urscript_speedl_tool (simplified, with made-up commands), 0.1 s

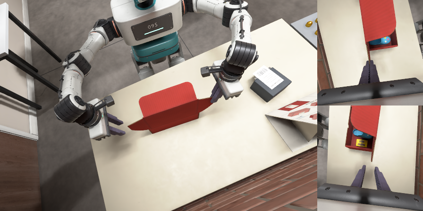R -266 641 193, 16 98 6, 28 1 -96, 34. L 114 660 302, -17 98 -4, -28 0 96, 2. Base. Camera 1673, -15 91 40, 99 17 0

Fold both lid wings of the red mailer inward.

right: speedl(in_tool([0.040, -0.002, 0.028, -0.07, 0.01, -0.02]), a=5)
right: rq_move(187)
left: speedl(in_tool([0.000, 0.000, 0.000, 0.00, 0.00, 0.00]), a=5)
left: rq_move(254)
set_base([0.000, 0.000, 0.00])
